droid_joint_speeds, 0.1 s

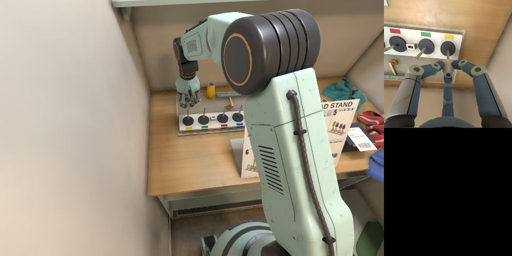R joints -15 37 81 -1 56 -48, 566 153 161, 2 1 -100, 44 90 2, 17, tips 0 -17 147, 15 8 147, -14 8 147. Torso joints 315. Base. Camera 41 201 707, 58 -7 -81, -12 -99 0

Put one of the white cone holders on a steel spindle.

[0.00, 0.02, 0.01, 0.00, -0.03, 0.00, 0.98, 0.000, 0.000, 0.000, 0.000, 0.000, 0.000, 0.000, 0.000, 0.000, 0.000, 0.000, 0.000, 0.00]
